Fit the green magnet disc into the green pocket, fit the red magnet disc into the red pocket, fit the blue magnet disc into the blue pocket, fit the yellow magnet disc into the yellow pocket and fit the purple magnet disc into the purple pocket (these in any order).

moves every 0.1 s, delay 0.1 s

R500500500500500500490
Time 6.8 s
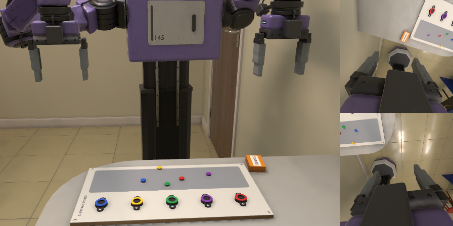C520 R437543433500600500401500483094e387519492 L565539434500600500401500483094e570453512

R504502499499499500500
R510505497498497499480e502502498
R522511494497495499500e508505492
R535517491496494498490
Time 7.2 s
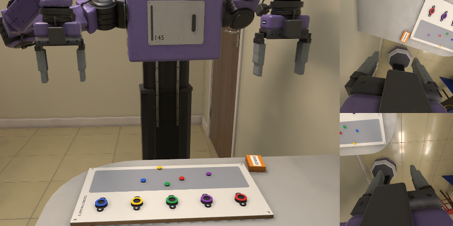C520 R439544432500600499402500481074e387519492 L564539434500600500402500483094e570453512

R547523488495492498500
R555528485494491498490
R558531484494490497500
R560533484493490497490
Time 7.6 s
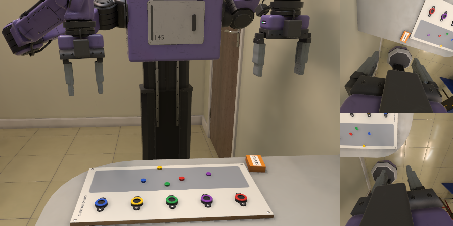C520 R454551428503600494404501472054e394524486 L565539434500600500402500483094e570452512

R560534484493489497500
R559535484492489497490
R558537484492489497500
R556541485493489497490
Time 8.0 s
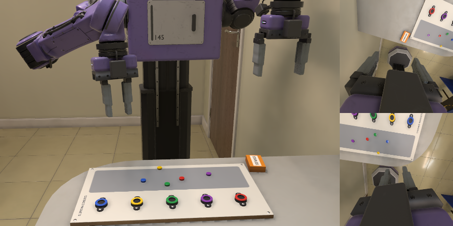C520 R474562422507599487408501461034e405532480 L564539434500600500401500483094e570452512

R552544487493489497500
R546547488493490497500
R537546491494491497500
R526543493494492497500
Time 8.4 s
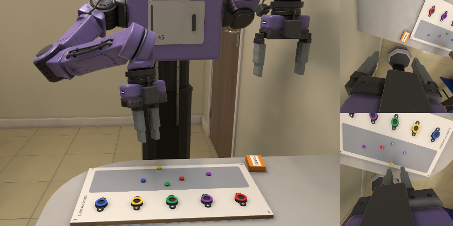C520 R490577418512598481413501450024e417541478 L565539434500600500402500483094e570452512

R516536496
R508527498497496499500
R503517499498498499500
hold
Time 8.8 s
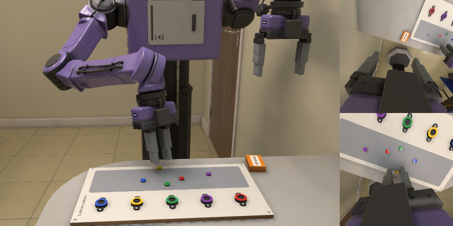C520 R496588417515596478417500445024e422547480 L565539434500600500401500483094e570452512

hold
R500501500
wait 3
R500501501
R500503501
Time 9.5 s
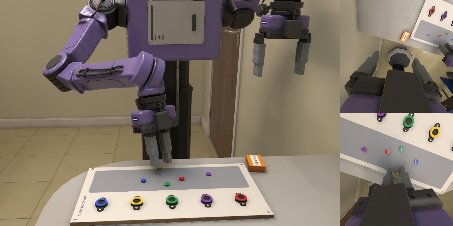C520 R496590417515596477417500444024e422549481 L565539434500600500402500483094e570452511

R500505501
R500507501
R500507501
R500507501
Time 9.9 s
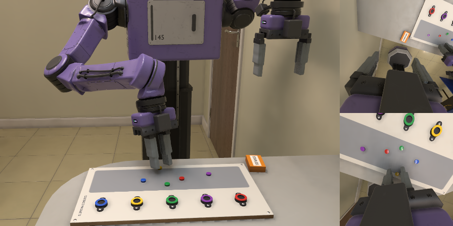C520 R496591417515596477417500444024e422549481 L565539434500600500402500483094e570452511

R500506500
R500505500
R500503500
R500500500
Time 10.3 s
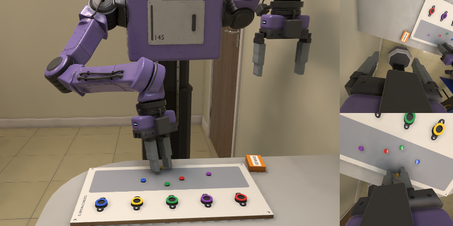C520 R496593417515596477417500444024e422550482 L564539434500600500402500483094e570452511

hold
hold
hold
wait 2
R500500500500500500476
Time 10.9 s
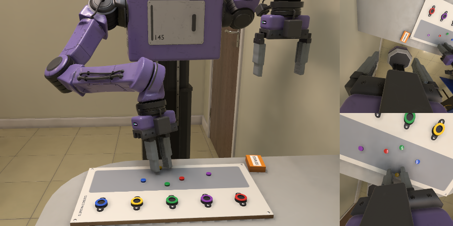C520 R496593417515596477417500444024e422550482 L565539434500600500402500483094e570453511

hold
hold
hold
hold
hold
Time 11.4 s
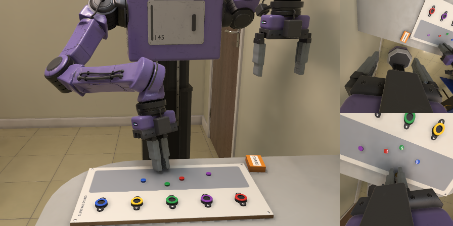C520 R496593417515596477417500444011e422550482 L565539434500600500402500483094e570452511

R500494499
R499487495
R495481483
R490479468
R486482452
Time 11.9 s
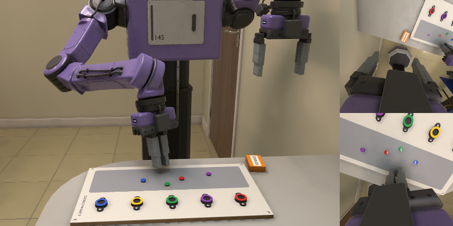C520 R495590415515596477417500444011e423548480 L565539434500600500402500483094e570452511

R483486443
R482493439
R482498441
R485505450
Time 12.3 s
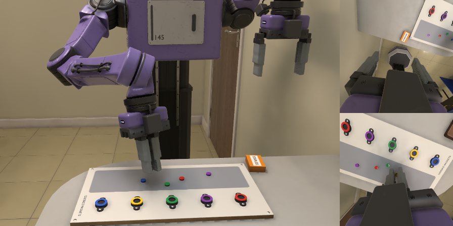C520 R490585398515596478417501444011e429542475 L565539434500600500402500483094e570452512

R488510460
R492514475
R495513486e511494497
R498509494e503497499
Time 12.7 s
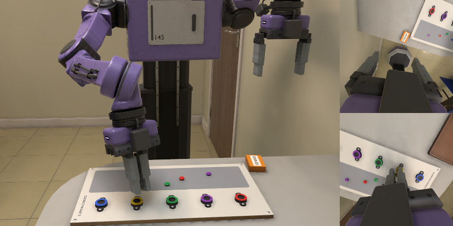C520 R486588384516596478417501444011e439536470 L565539434500600500402500483094e570452512

R499505498
hold
hold
hold
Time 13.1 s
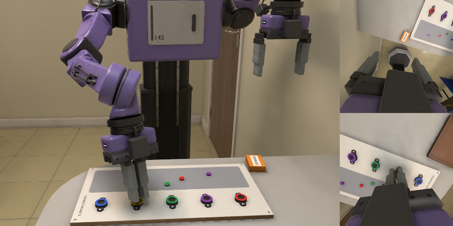C520 R486590382516596477417500444011e439535470 L565539434500600500401500483094e570453512

R500501500
R500502500
R500503500
R500504500
hold
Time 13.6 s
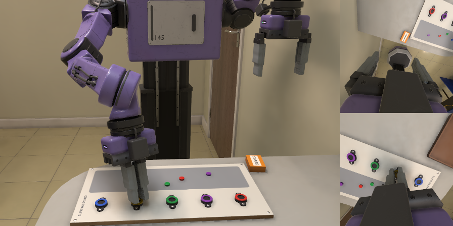C520 R486591382515596477417500444011e440535470 L565539434500600500402500483094e570453512

hold
hold
hold
R500501501500500500510
R500501500500500500508
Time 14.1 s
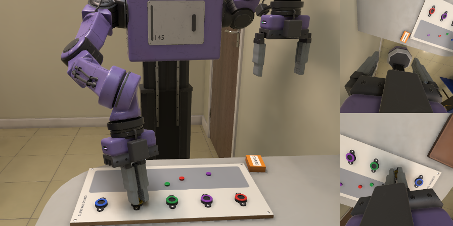C520 R486591382515596477417500444011e440536470 L565539434500600500402500483094e570453512

hold
hold
hold
hold
R500496502
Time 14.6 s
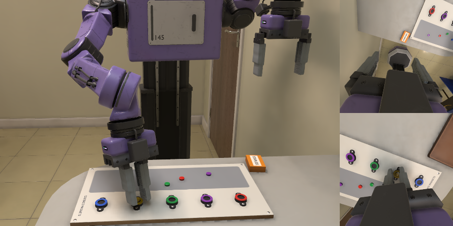C520 R486591382515596477417500444019e440536470 L565539434500600500402500483094e570453512

R500491505500500500505
R501487517
R502487530
R503493543501500501500
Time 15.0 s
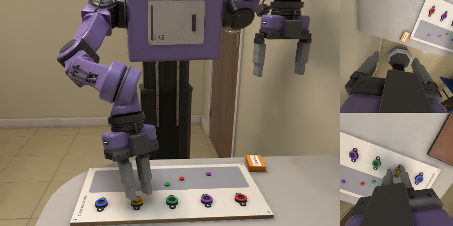C520 R486589385515596477417500444024e437536470 L565539434500600500401500483094e570453512

R503500548
R503508543
R503514534
R502515521502500500500
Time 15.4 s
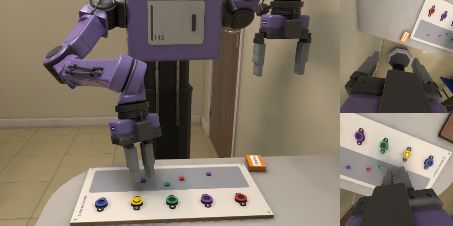C520 R487589399514596477417499445024e425541475 L564539434500600500402500483094e570453512

R501513510
R501509504
hold
hold
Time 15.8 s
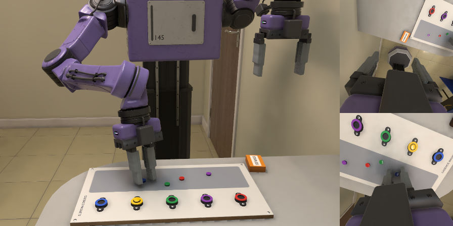C520 R487593403514597479417500445024e423544477 L565539434500600500402500483094e570453512

R500500500
hold
hold
R500500500500500500476
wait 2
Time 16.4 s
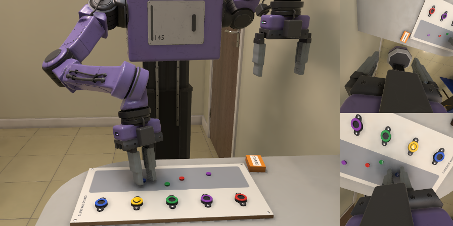C520 R487593403514597479417500445011e423544477 L565539434500600500402500483094e570453512

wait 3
R499493498
R496485495
R485479484
R474478471
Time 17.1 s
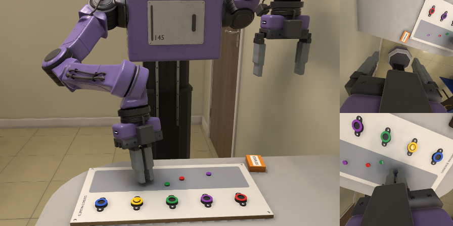C520 R487591403514597479417500445011e423543477 L565539434500600500402500483094e570453512

R463483459
R459490454
R462500457
R469508464
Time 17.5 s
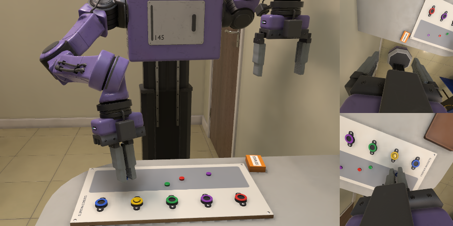C520 R477586391515597479417501444011e424537473 L564539434500600500402500483094e570453512

R479512477
R488514487
hold
hold
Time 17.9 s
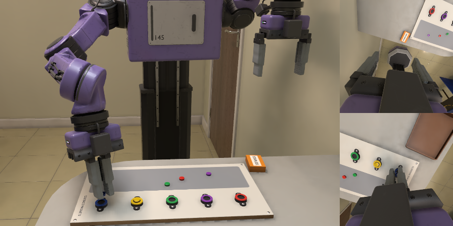C520 R468589382515597479417501444011e429535471 L565539434500600500402500483094e570453512

R500502500
hold
hold
hold
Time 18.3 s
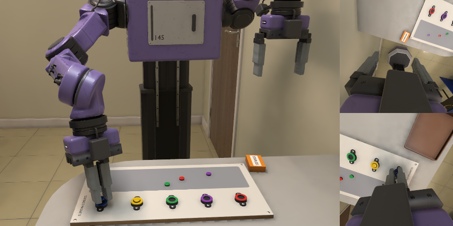C520 R468590382514597479417500445011e429535471 L565539434500600500402500483094e570453512

R500501500
R500502500
R500503500
R500504500
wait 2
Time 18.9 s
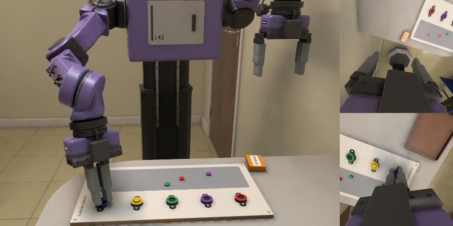C520 R468591381514597479417500445011e429535471 L565539434500600500402500483094e570453512

hold
R500500500500500500510
R500500500500500500508
hold
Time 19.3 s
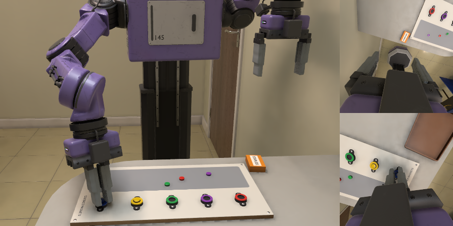C520 R468591381514597479417500445021e430535471 L565539434500600500402500483094e570453512

hold
hold
hold
R502494501499500500500
R506488504499500499505
